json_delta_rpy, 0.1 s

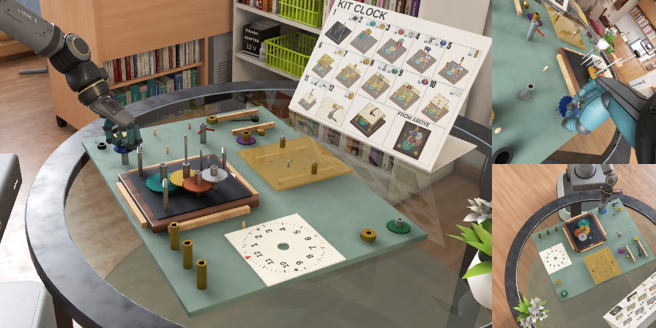R 412 75 47, 0 0 -100, 81 -58 0, 5, tips 14 24 90, 15 48 91, 5 37 62. Base. Camera 497 -1064 649, 13 86 -49, 99 -13 3

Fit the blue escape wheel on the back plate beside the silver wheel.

{"arm": {"position": {"x": -0.2, "y": 0.2, "z": 1.0}, "grip": 0.02, "index": {"index_x": 0.3, "index_y": -1.0, "index_z": 0.1}}}
